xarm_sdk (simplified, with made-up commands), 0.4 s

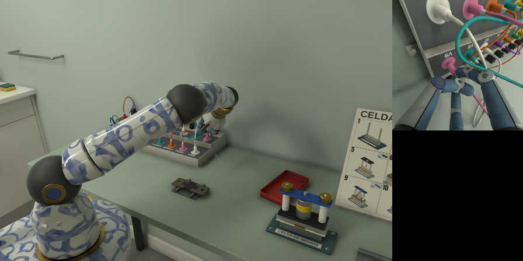R 726 20 94, 36 56 -75, 41 63 66, 9, tips 0 22 117, 8 0 143, -9 0 143. Base. Camera -259 -603 626, 75 52 -41, 55 -83 -5
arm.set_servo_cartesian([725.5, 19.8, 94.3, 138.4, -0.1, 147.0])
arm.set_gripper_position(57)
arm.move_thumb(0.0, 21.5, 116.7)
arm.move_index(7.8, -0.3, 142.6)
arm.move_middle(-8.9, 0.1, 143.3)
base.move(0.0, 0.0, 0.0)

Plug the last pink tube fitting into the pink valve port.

arm.set_servo_cartesian([721.4, 16.2, 80.6, 138.5, -0.1, 147.1])
arm.set_gripper_position(0)
arm.move_thumb(0.0, 21.8, 116.6)
arm.move_index(-4.0, -2.8, 135.8)
arm.move_middle(3.4, -2.4, 136.4)
base.move(0.0, 0.2, 0.0)
